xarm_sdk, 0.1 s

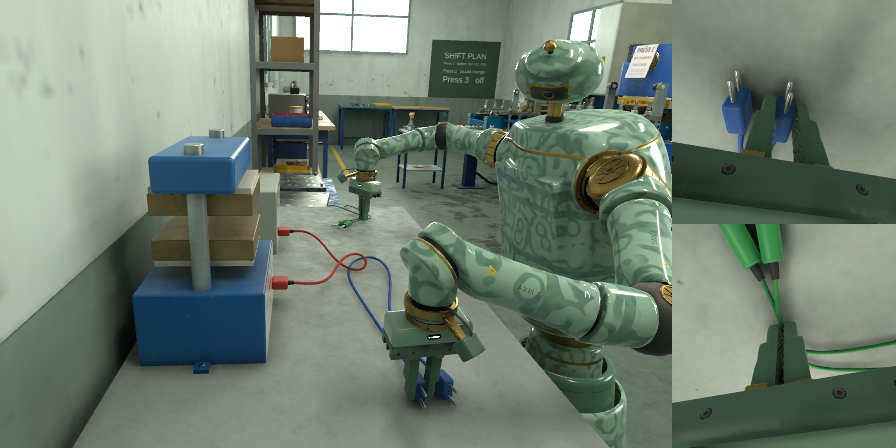R 459 -464 21, 1 0 -100, 52 -86 0, 3. L 518 438 23, 0 -12 -99, 100 8 -1, 17. Base. Camera 705 1002 441, -10 -95 -29, -99 10 3
right.set_servo_cartesian([458.7, -463.9, 20.9, 179.9, -0.4, 31.2])
right.set_gripper_position(26)
left.set_servo_cartesian([517.8, 438.2, 23.4, -179.2, 6.6, 94.7])
left.set_gripper_position(130)
base.move(0.0, 0.0, 0.0)

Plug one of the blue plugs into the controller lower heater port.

right.set_servo_cartesian([411.7, -468.1, 17.4, 179.9, -0.4, 17.2])
right.set_gripper_position(2)
left.set_servo_cartesian([517.9, 438.6, 23.5, -179.2, 6.5, 94.7])
left.set_gripper_position(0)
